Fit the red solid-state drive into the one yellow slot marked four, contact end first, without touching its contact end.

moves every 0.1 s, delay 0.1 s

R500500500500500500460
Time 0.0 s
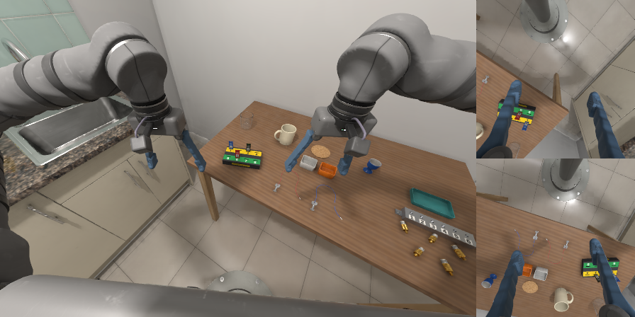C548 R551588315500600500400500506124e629537289 L459591319500600500400500506124e378544304

R497502504500500500460
R492506511500501500460
R483511523501501500500
R475517534501502500500
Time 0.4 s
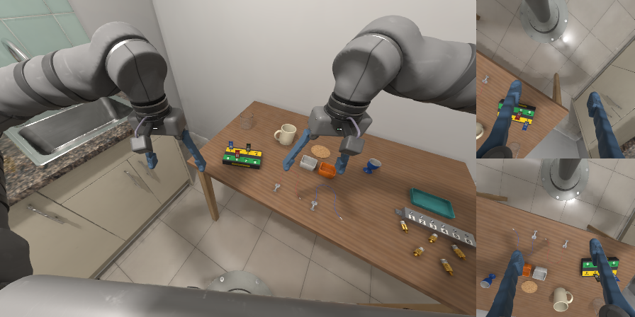C548 R547591320500600500400500507095e627537292 L459591319500600500400500506124e378544304

R468521544502502500460
R465523549502502500460
R463524550502502500460
R463524551502502500500
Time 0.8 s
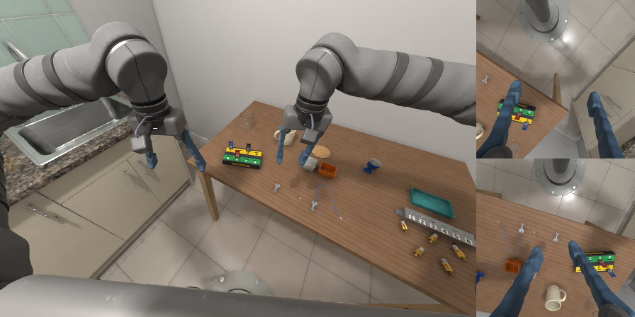C548 R537598334500600501400500509028e614540304 L459591319500600500400500506124e379544304

R463525551502502500500
R463525552503503500500
R463526551
R463526551503502500500e453518523
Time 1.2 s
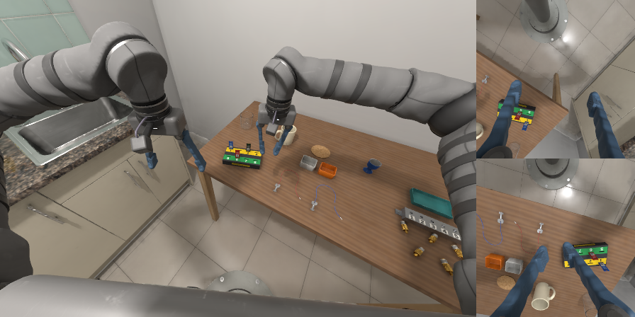C548 R524606352501600502401501513028e598544314 L459591319500600500400500506124e379544304

R464527550503502501500
R464529550503502501500
R465531549503503500500
R465534548
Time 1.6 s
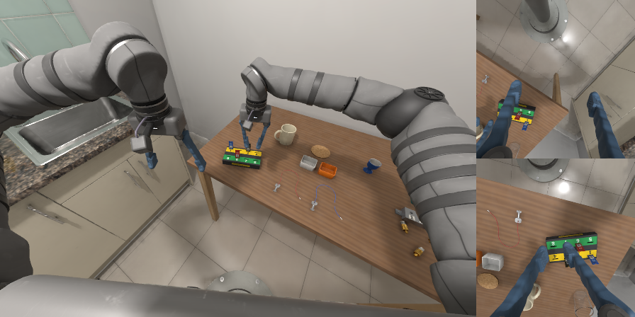C548 R511616369501600503401501515028e580550320 L459591319500600500400500506124e379544304

R468537544503502500500
R472542539503502500500
R480540529503502500500
R487534518503502500500
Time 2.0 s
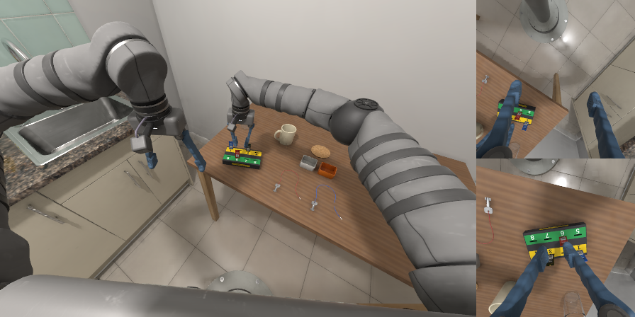C548 R500631383502600505402501518028e560558322 L459591319500600500400500506124e379544304

R494522509
R498512504
hold
hold
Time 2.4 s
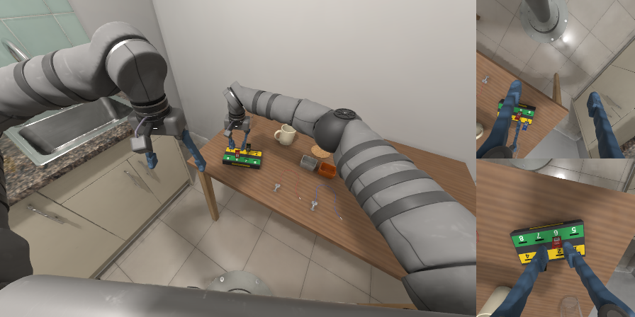C548 R499636385502600506402501519028e557562322 L459591319500600500400500506124e378544304

hold
R499508501
R499516501
R499523500
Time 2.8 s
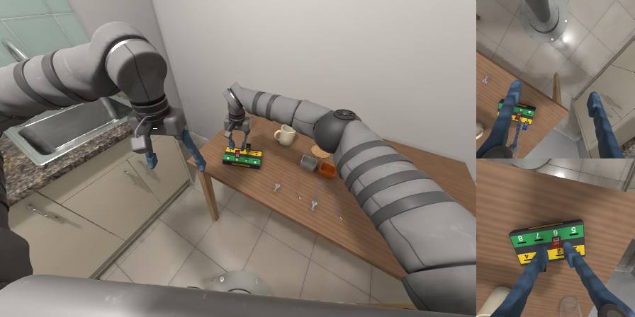C548 R499639385502600507402500519028e557563322 L459591319500600500400500506124e378544304

R499524500
R499519500
R499512500
R500506500
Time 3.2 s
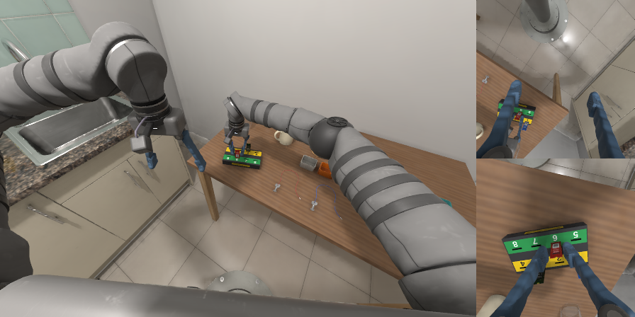C548 R499645385502600507402500519028e555567321 L459591319500600500400500506124e378544304

hold
hold
R500500501500500500483
hold
hold
